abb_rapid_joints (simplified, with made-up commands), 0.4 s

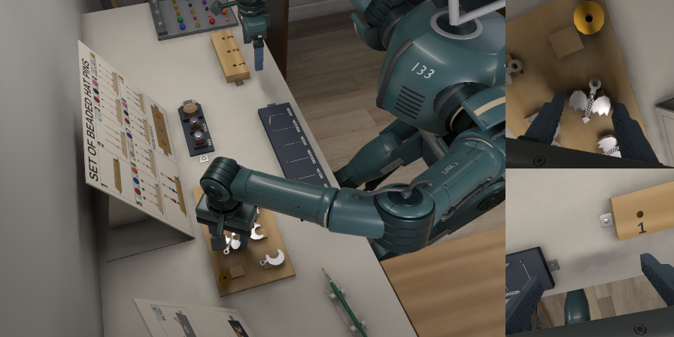R joints 119 64 -102 115 -73 98 -129, 388 -281 131, 0 0 -100, 0 -100 0, 110. L joints 102 30 -109 73 -76 82 -84, 564 192 29, 0 0 -100, 83 -55 0, 53. Torso joints 247. Base. Camera 612 661 843, -14 -61 -78, -97 25 -3
T_ROB_R: MoveAbsJ [118.8,64.1,-101.7,115.1,-72.6,97.8,-129.1], v10, fine, tool0;
T_ROB_R: g_MoveTo 110.0;
T_ROB_L: MoveAbsJ [102.4,30.0,-108.6,72.6,-75.9,81.5,-83.7], v10, fine, tool0;
T_ROB_L: g_MoveTo 53.0;
Set_torso [247.3];
Set_base [0.0,0.0,0.0];

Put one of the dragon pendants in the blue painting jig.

T_ROB_L: MoveAbsJ [102.2,30.1,-108.7,72.7,-76.0,81.3,-83.8], v10, fine, tool0;
T_ROB_L: g_MoveTo 41.0;
Set_base [0.0,-0.1,0.0];
